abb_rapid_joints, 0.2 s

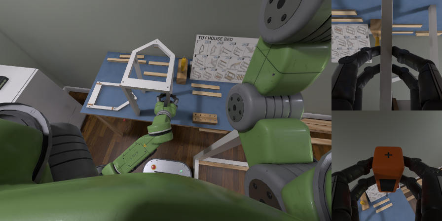R joints -9 87 56 24 20 -136 147, 624 -234 898, 81 -36 -46, -39 -92 3, 34, tips 19 -22 144, 18 28 147, -18 26 146, -18 -24 144. L joints -48 -31 22 127 -14 -89 -23, 438 40 245, 85 -1 -52, 2 100 1, 10, tips 19 12 145, 18 -14 146, -18 -13 146, -18 13 145. Torso joints 751. Base. Camera 95 7 817, 43 6 -90, 13 -99 0
T_ROB_R: MoveAbsJ [-9.4,87.3,56.4,23.5,20.3,-135.7,146.5], vmax, fine, tool0;
T_ROB_R: g_MoveTo 34.5;
T_ROB_R: Set_thumb [19.1,-22.5,143.9];
T_ROB_R: Set_index [18.4,28.0,146.7];
T_ROB_R: Set_middle [-18.4,26.4,146.0];
T_ROB_R: Set_ring [-18.4,-24.1,143.6];
T_ROB_L: MoveAbsJ [-47.6,-31.1,22.3,127.4,-14.3,-88.8,-22.9], vmax, fine, tool0;
T_ROB_L: g_MoveTo 10.4;
T_ROB_L: Set_thumb [18.8,12.3,145.3];
T_ROB_L: Set_index [18.4,-14.2,145.7];
T_ROB_L: Set_middle [-18.4,-13.4,145.8];
T_ROB_L: Set_ring [-18.4,13.1,145.2];
Set_torso [751.4];
Set_base [0.0,0.0,0.0];

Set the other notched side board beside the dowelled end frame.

T_ROB_R: MoveAbsJ [-14.3,82.2,60.5,25.0,20.5,-136.5,146.9], vmax, fine, tool0;
T_ROB_R: g_MoveTo 19.4;
T_ROB_R: Set_thumb [19.2,13.2,124.0];
T_ROB_R: Set_index [15.4,-28.0,109.7];
T_ROB_R: Set_middle [-21.4,-27.6,111.0];
T_ROB_R: Set_ring [-21.4,26.9,105.6];
T_ROB_L: MoveAbsJ [-47.7,-31.2,22.3,127.5,-14.4,-88.8,-22.8], vmax, fine, tool0;
T_ROB_L: g_MoveTo 0.4;
T_ROB_L: Set_thumb [18.5,-23.7,120.2];
T_ROB_L: Set_index [17.4,37.8,100.7];
T_ROB_L: Set_middle [-19.4,37.5,99.9];
T_ROB_L: Set_ring [-19.4,-36.0,104.2];
